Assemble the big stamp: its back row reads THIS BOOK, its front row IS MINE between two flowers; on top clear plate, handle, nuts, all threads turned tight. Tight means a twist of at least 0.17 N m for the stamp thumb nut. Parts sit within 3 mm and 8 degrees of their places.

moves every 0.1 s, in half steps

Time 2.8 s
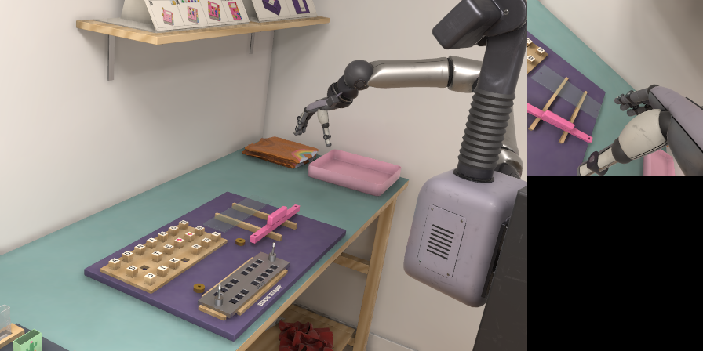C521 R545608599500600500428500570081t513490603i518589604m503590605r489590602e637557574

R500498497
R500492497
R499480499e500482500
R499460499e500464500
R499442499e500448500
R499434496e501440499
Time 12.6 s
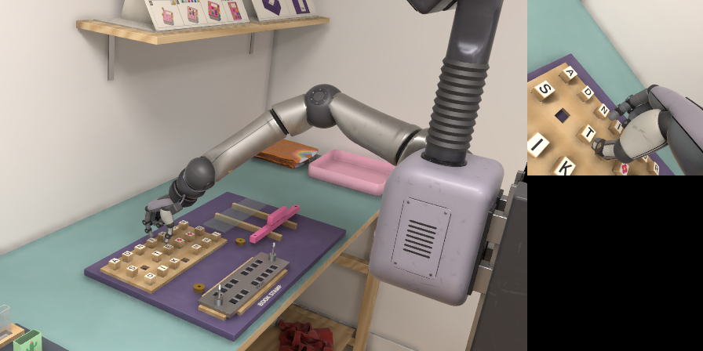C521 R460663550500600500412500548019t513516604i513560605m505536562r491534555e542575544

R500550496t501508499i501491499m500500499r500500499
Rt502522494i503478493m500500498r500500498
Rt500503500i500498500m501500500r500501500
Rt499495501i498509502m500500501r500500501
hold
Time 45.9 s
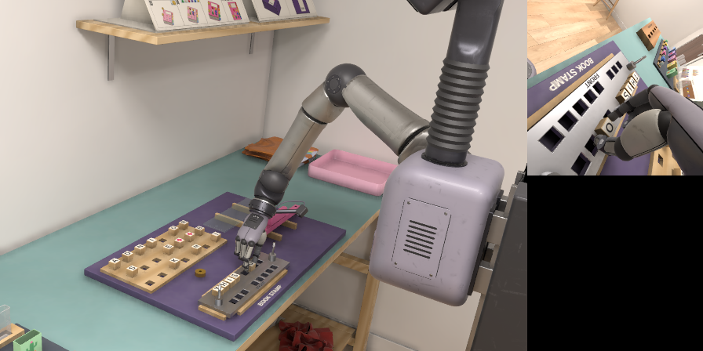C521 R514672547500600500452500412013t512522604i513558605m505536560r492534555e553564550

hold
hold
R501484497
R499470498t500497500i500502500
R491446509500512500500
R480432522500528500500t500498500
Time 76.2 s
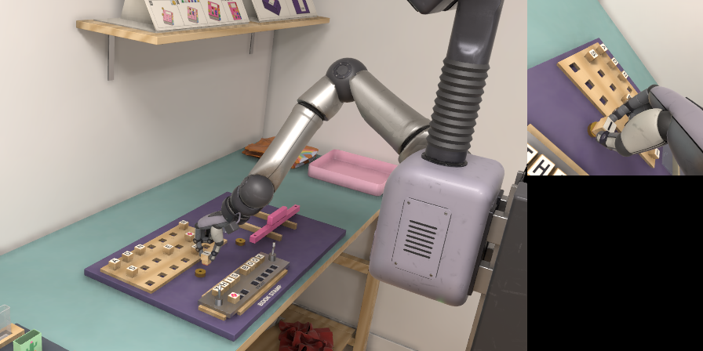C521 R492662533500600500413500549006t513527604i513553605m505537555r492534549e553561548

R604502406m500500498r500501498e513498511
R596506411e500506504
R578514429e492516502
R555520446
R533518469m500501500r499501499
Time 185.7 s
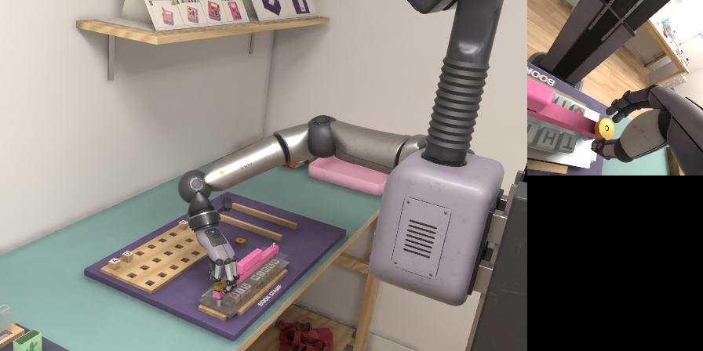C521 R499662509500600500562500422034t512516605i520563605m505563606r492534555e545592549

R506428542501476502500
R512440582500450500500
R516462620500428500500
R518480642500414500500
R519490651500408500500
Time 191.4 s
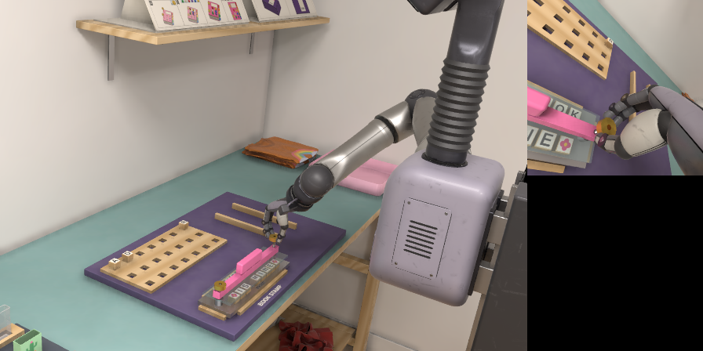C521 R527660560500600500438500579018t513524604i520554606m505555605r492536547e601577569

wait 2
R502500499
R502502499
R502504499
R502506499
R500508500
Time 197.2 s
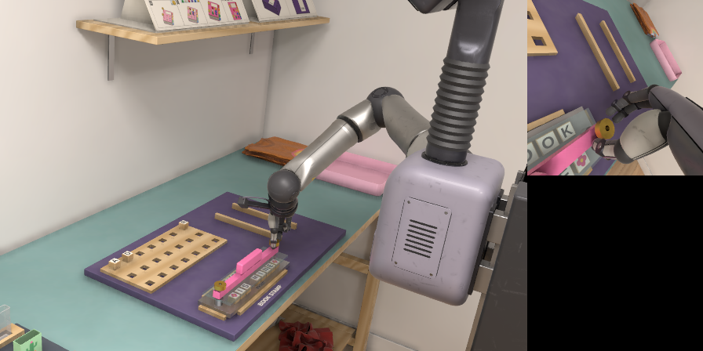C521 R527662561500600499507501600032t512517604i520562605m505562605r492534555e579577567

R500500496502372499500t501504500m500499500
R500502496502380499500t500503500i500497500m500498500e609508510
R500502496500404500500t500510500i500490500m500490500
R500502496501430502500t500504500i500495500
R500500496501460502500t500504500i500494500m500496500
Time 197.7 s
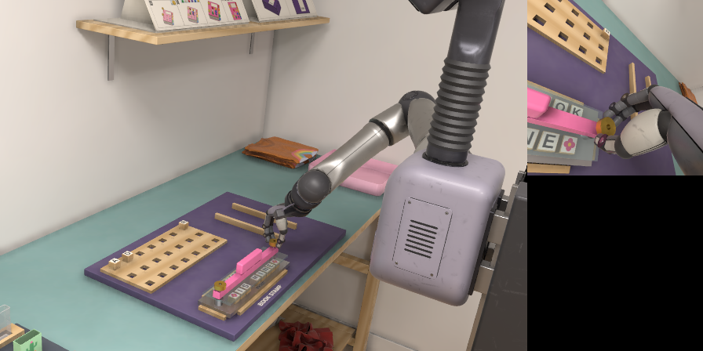C521 R527663561500600500442500582019t513523605i520556606m505554605r492534555e597578569

Rt500501499i499498499m500501499
R498500496t500506499i499496499m500499499r500500499
Rt500509497i499494498m500496498r500500497
Rt500507498i500495499m500496499
Rm500496499
R499498498500504500500r500500498
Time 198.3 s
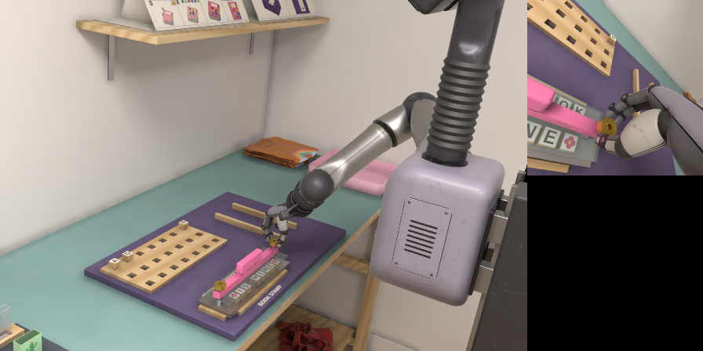C521 R527663561500600500438500578018t512524604i520554605m505556605r492534553e600578569

R499498498500532500500i499496499m500496499r500500498
R499500498500564500500r500500498
R499500498500596500500
R499500498500614500500t501507499r500500498
R501498497500626500500e399508488
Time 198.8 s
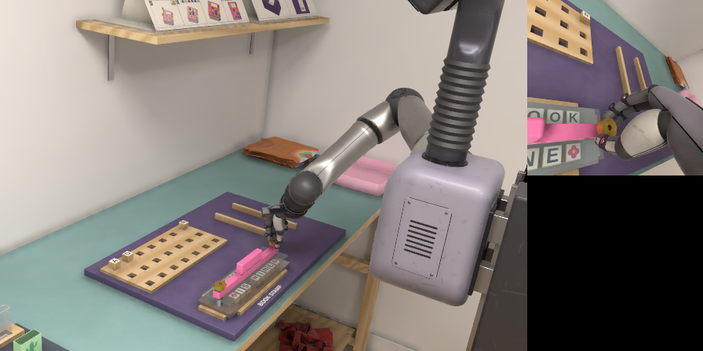C521 R527663561500600499475500597018t512524604i520554605m505555605r492534550e588577569

R501498497502632499500
R501500497502640499500t502510498i499496499m500496499r500501499
R501500497501646497500t502511497
R500500496500652500500t502512497i499496499m500495499r500501499
R500498496500654500500
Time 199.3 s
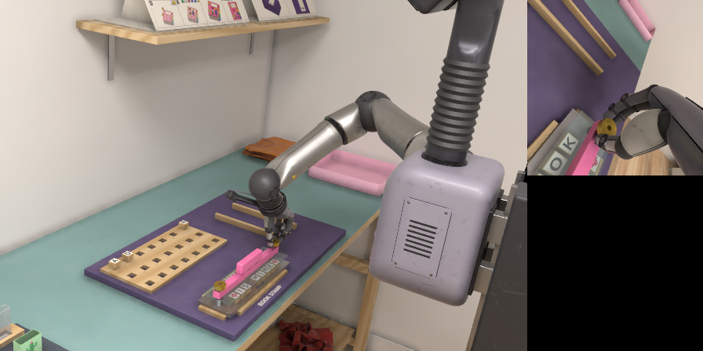C521 R527663561500600500563500578018t512524604i520553605m505555605r492535548e571580565

R500498496500654500500m500495498r500501499
R500498496500654500500
R500500496500654500500
R500500496500656500500e521532509
R501500497500656500500
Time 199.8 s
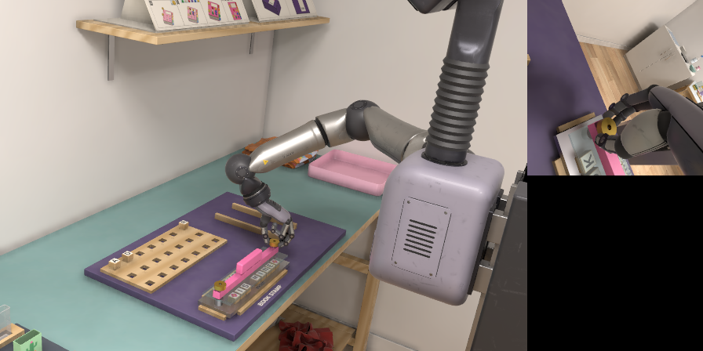C521 R527663561500600501599501485017t512524604i520554605m505555605r492536547e568586565

R501498497500656500500
R501498497498656501500
R501498497498656501500
R501498497498656501500
R501498497499654498500
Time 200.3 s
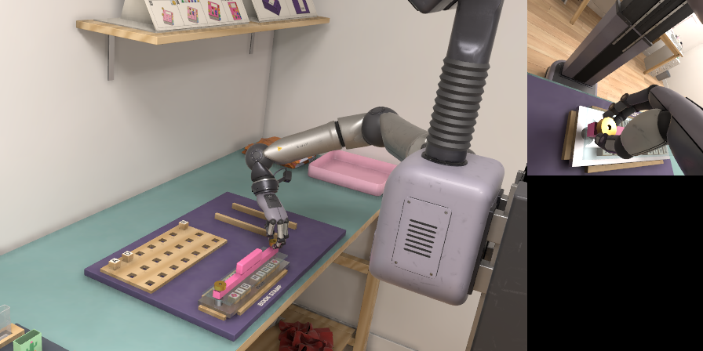C521 R527663561500600501536501407018t513524604i520554605m505554605r492536547e582589569

R499498498499650498500
R501498497497640499500t501508498i499496499m500496499
R501498497498608501500t501503500i500499500m500499500
R501498497498566501500t500499500i500501500m500501500
R499498498498502501500t500498500i500502500m500502500
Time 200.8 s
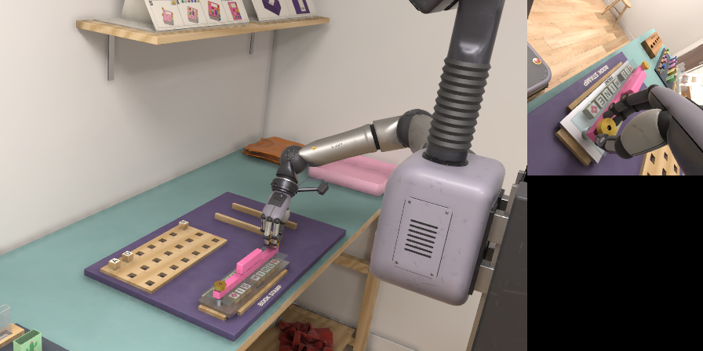C521 R527663561500600500454500411019t512523605i520554606m505556605r492536547e601588570

R499498498500446500500t501497500i500504500m500503500
R499496498500398500500t501496500i500505500m500504500
R498496496500370500500t501495500i500506500m500505500r500499504
R498494496500354500500t500496500r500498505
R498494496500348500500r500498506
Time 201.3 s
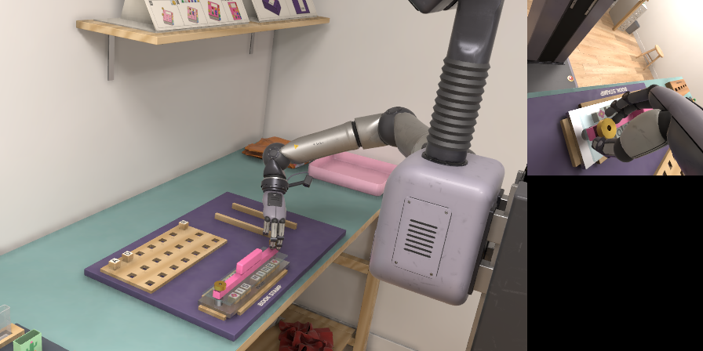C521 R527663561500600500511500401031t513518605i520561606m505561605r492535550e587588570

R499494498500346500500r500499505e401502480
R499496498499346498500
R499496498501346497500
R499496498502344499500
R499496498502344499500
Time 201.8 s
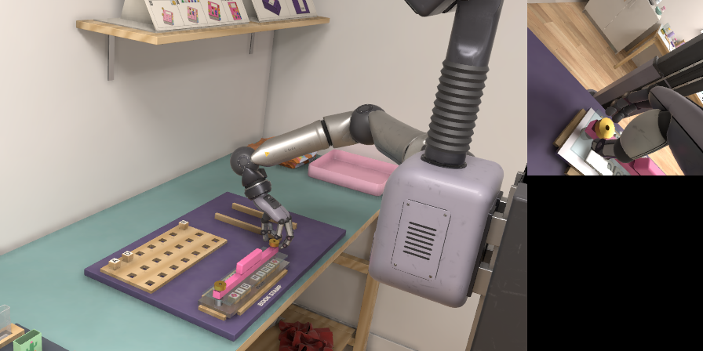C521 R527662561499600500586500449033t513517605i520562606m505562605r492534555e571587566

R501498497502344499500
R499498498502346499500
R499498498502346499500e514476504
R499498498501346497500
R501496497499346498500
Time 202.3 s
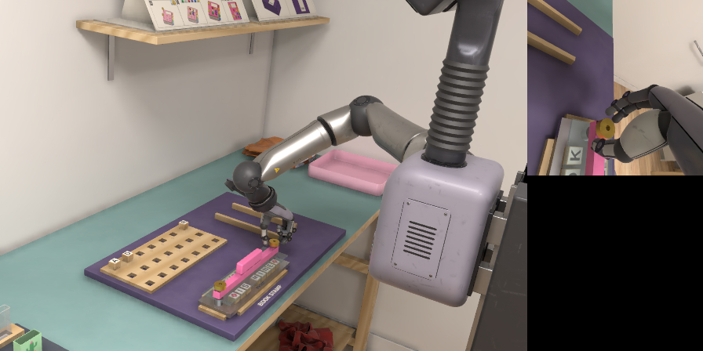C521 R527662561499600500582500558033t513517605i520562606m505562605r492534555e570582565

R501498497500350500500
R500498496500354500500
R500498496500360500500
R499498494502364499500t500501500i500499500
R500500496501372502500t500506499i499497499m500497499e609500515
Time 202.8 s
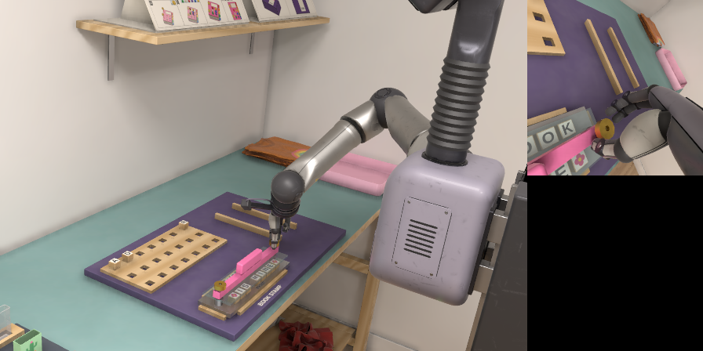C521 R527662561500600499498501600033t513517605i520562606m505562605r492534555e583577568

R500502496501380502500t500504500i500496500m500496500
R500502496501404502500t500510500i500495500m500489500
R500502496503430501500t500504500i500496500m500493500
R500500496502460499500t500504500i500495500m500495500
R499500498500480500500t500498500i500495500m500500499
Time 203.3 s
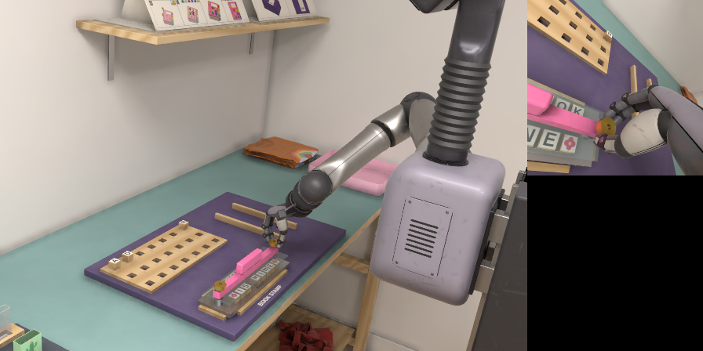C521 R527663561500600500440500580020t513523605i520556605m505555606r492534555e599578569

Ri500495500
Rt499505499i499499499m500497499
Rt500510498i499497499m500495499r500500498
Rt500508498i499498499
R501500497500506500500t500508498i499496499r500500497
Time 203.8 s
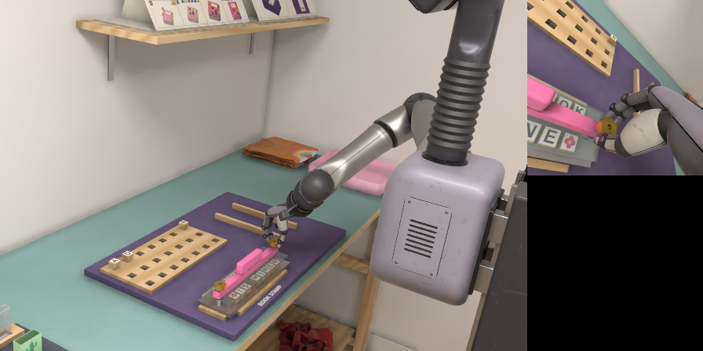C521 R527663561500600500438500578018t513524605i520554605m506555605r492534553e600579569

R499500498500534500500m499495498
R499500498500566500500r500500498e435496501
R499500498500596500500i500496499r500500498
R499500498502612499500
R501498497502624499500i500497499r500500498
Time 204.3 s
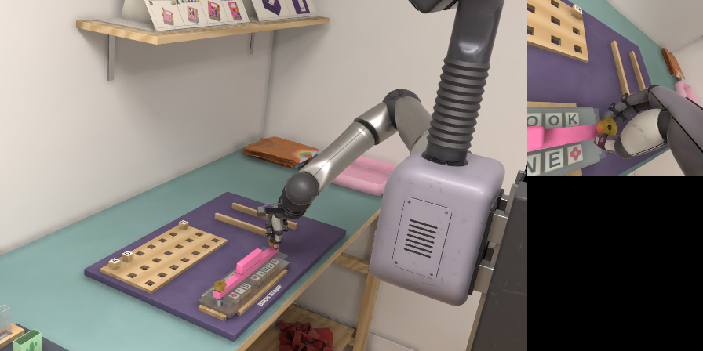C521 R527663561500600499475501597018t513523605i520554605m505554605r492534551e589578569

R501498497502632499500
R501498497500640500500t501510497i499497499m500495498r500501498e416522483
R501498497500646500500t501511497m500494498
R500498496500652500500t501512497
R502498495499654498500r500501499
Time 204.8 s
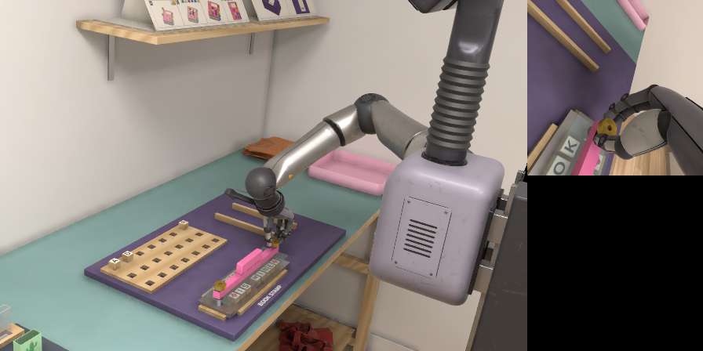C521 R527663561499600500571501571017t513523604i520553605m505554605r492535548e572581566

R502498495499656498500
R502498495499654498500
R500498496500654500500i499496499r499501499
R500498496500654500500
R500498496500656500500
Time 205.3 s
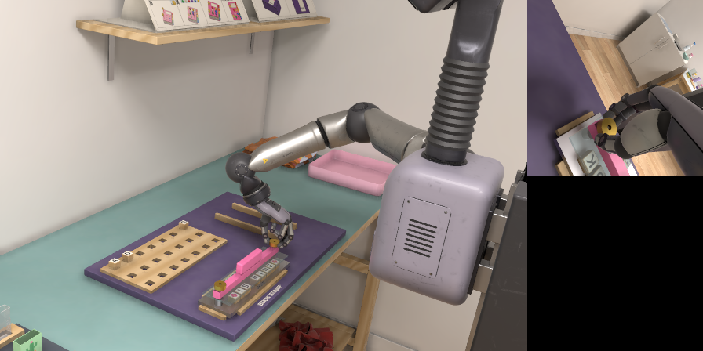C521 R527663561499600500597501475017t513524604i520553605m505554605r491536547e569587565

R500498496500656500500e552522518
R500498496499656498500
R500498496499656498500t500510497i500497499m500495498
R500498496499656498500t500509498i500498499
R501498497500654500500t500508498
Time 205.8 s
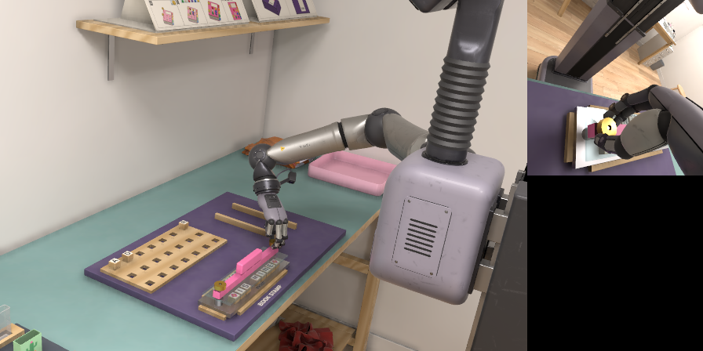C521 R527663561500600501526501404018t513523605i520553605m505554605r491536547e581589569

R499498498500650500500m500496499
R499498498498640501500t500507498m500497499
R499498498498608501500t500502500i500499500m500499500
R499498498498566501500t500499500i500501500m500501500
R499498498498504501500t501498500i500502500m500502500
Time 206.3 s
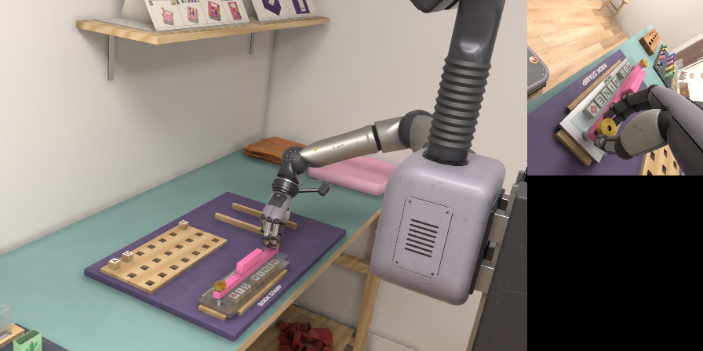C521 R527663561500600500453500412020t512522605i520554605m505555605r491536547e601589570

R499498498500446500500t501497500i500504500m500503500
R499496498500398500500t501496500i500505500m500504500
R498494496500370500500t500495500i500506501m500506500r500499504
R498494496500354500500
R498494496500348500500t500498500r500499504
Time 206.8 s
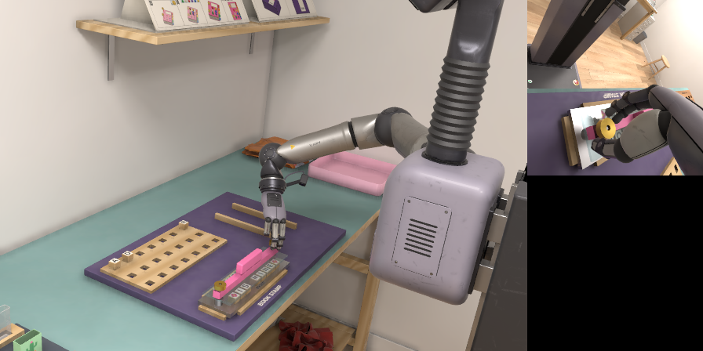C521 R527663561499600501521501402032t513517605i520561606m505562605r491535550e587589570

R499494498499346498500i500501500r501499504
R499496498499346498500i500501500r501499504e415500480
R499496498501344497500r500499504
R501498497502344499500
R501498497502344499500r500500501
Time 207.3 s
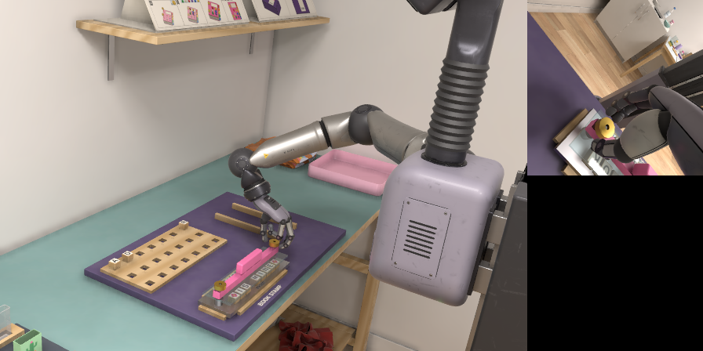C521 R527663561499600500595501468033t513516605i520562606m505562605r491534555e571588566

R501496497502346499500
R499496498502346499500e496474497
R499496498502346499500
R501498497502346499500
R501498497502346499500
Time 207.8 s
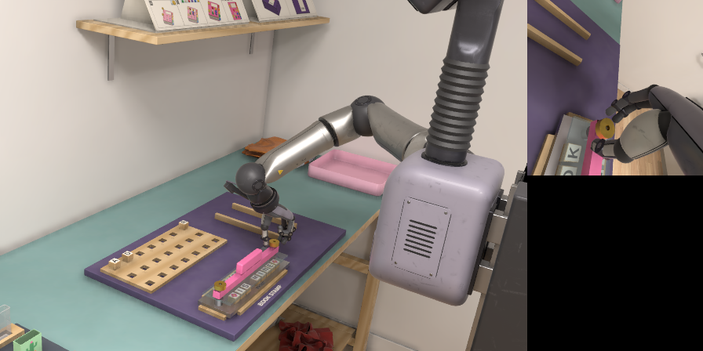C521 R527663561499600500582501557033t513516605i520562606m505562605r492534555e570583565

R501498497502350499500e559476517
R500498496500354500500
R500498496500360500500
R500500496500364500500t500501500i500499500
R500500496502372499500t500506499i500497499m500498499
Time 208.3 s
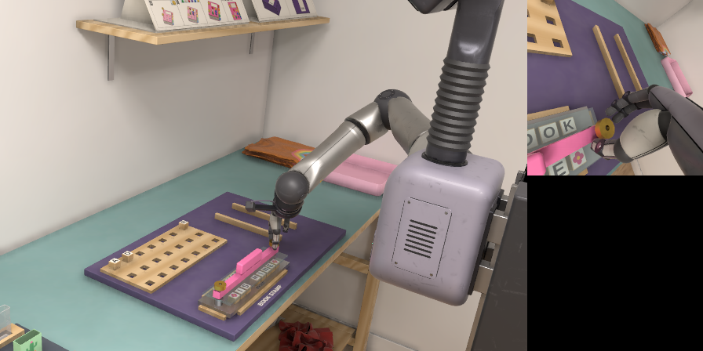C521 R527663561500600499498501600033t513516605i520562606m505562605r492534555e584578568

R500502496502380499500t500504500i500496500m500496500e611510509
R500502496503404501500t500511500i500495500m500489500
R500502496501430502500t500503500i500496500
R499500498501460502500t500504500i500495500m500495500
R499500498500480500500t500498500i500495500m500500499
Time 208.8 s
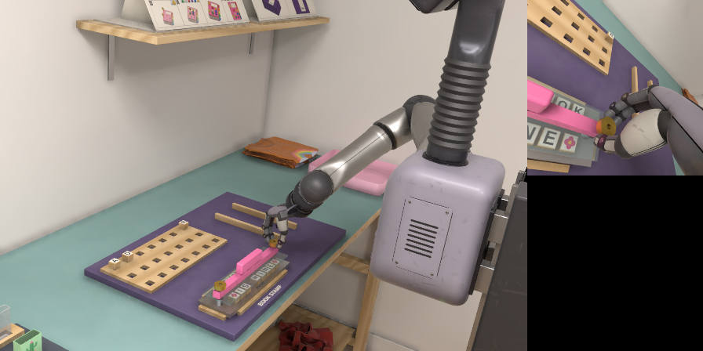C521 R527663561500600500439500580020t513522605i520555606m505554606r492534555e600580569

Ri500497500
Rt500505499i499499499m500496499
Rt500510498i499497499m500494499r500500498
Rt500506498i499498499m500496499
R499500498500506500500t501506498i500497499m500495498r500500497
R499500498500532500500t501507498i500496499
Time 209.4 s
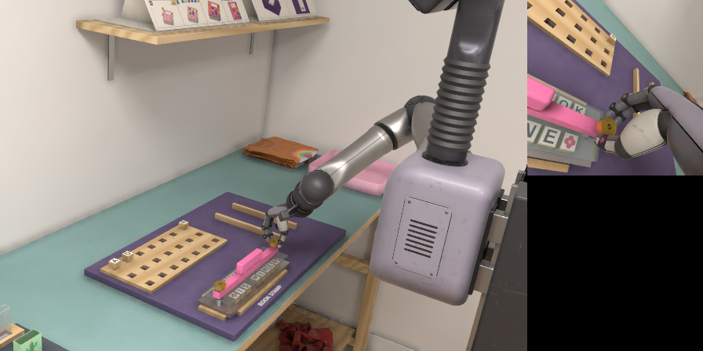C521 R527663561500600500438500579018t513523604i520555605m505554605r492534553e601580569

R499500498500566500500r500500498
R498498496500596500500r500500498
R498498496500614500500t501508498i499496499m499494498r500500498
R498498496502624499500t501510498r500500498
R500498496502632499500t502511498i499496499m500493498r500500498e404514485
